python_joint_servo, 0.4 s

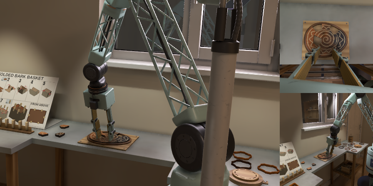R joints 35 32 120 -35 25 94, 545 -464 54, -3 -27 -96, -99 12 0, 56. Torso joints 17. Base. Camera -64 946 586, 29 -93 -21, -95 -31 5
arm.servo_j([0.615, 0.559, 2.089, -0.615, 0.432, 1.632])
arm.gripper.move(0.056)
torso.move(0.017)
base.move(0.000, 0.000, 0.000)

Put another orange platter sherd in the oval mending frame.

arm.servo_j([0.580, 0.580, 1.933, -0.390, 0.567, 1.405])
arm.gripper.move(0.060)
